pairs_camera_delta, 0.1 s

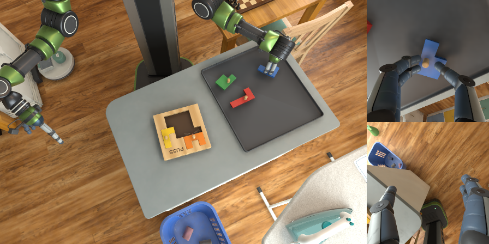R -545 50 979, 2 61 79, -92 -29 25, 126, tips 0 -75 146, 12 74 147, -12 74 147. L 412 -263 1195, 2 38 93, 35 -87 35, 26, tips 0 22 146, 12 -21 146, -12 -21 147. Base. Camera 1110, -4 -31 -95

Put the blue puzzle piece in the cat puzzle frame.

R: position x=+0 y=+0 z=+0 | L: position x=+0 y=+0 z=+1 rotation rx=+0.0 ry=+0.1 rz=-0.1 grip=-1 thumb thumb_x=+0 thumb_y=-1 thumb_z=+1 index index_x=+0 index_y=+1 index_z=+0 middle middle_x=+0 middle_y=+1 middle_z=+1 | base forward=+0 left=+0 turn_left=+0.0
